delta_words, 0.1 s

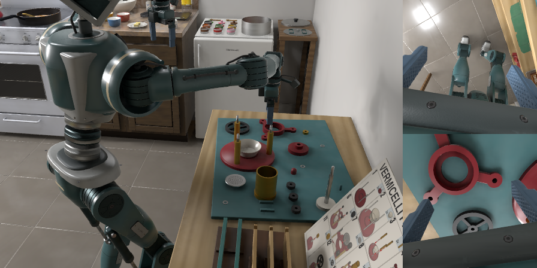R 247 662 1282, 1 100 -1, -13 -1 -99, 108. L -156 433 1473, -1 100 0, 67 0 -74, 110. Base. Camera 1608, -1 50 86, 100 1 0

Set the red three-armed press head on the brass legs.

R right 26 down 24 away 19 ccw 3 tipleft 1 L right 0 tipaway 0 B500500500
